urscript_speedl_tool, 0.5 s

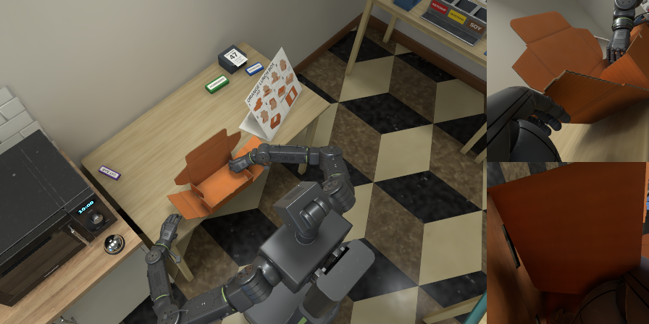R -80 1636 881, -44 76 47, -73 0 -68, 0, tips 16 33 102, 16 43 105, 4 39 104, -11 39 102, -24 40 91. L -317 1597 571, 15 81 57, -19 59 -79, 70, tips 12 2 104, 17 -80 106, 3 -80 105, -11 -81 102, -23 -80 90. Base. Camera 2437, -2 87 48, 100 2 0

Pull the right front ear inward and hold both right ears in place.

speedl(in_tool([-0.002, 0.000, 0.001, 0.00, -0.04, -0.01]), a=5) # right
rq_move(255) # right
set_thumb([-0.001, -0.012, 0.006]) # right
set_index([-0.001, 0.005, 0.004]) # right
set_middle([0.001, 0.002, 0.002]) # right
set_ring([0.000, 0.000, 0.000]) # right
set_little([0.000, 0.000, 0.000]) # right
speedl(in_tool([0.000, 0.000, 0.000, 0.00, 0.00, 0.00]), a=5) # left
rq_move(33) # left
set_thumb([0.000, 0.000, 0.000]) # left
set_index([0.000, 0.000, 0.000]) # left
set_middle([0.000, 0.000, 0.000]) # left
set_ring([0.000, 0.000, 0.000]) # left
set_little([0.000, 0.000, 0.000]) # left
set_base([0.000, 0.000, 0.000])
